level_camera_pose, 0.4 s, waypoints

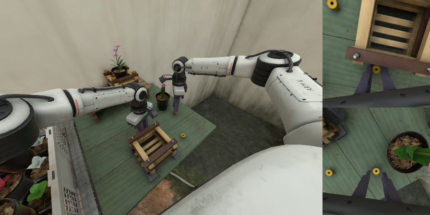R 87 447 480, 0 100 0, 1 0 100, 36. L -92 488 333, 0 100 0, -51 0 -86, 24. Base. Camera 1304, 0 68 73, 100 0 0
R522612370500600500501500600036 L477622333500600500449500414024 B500500500

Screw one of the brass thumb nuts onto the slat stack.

L477619333500600500449500414000
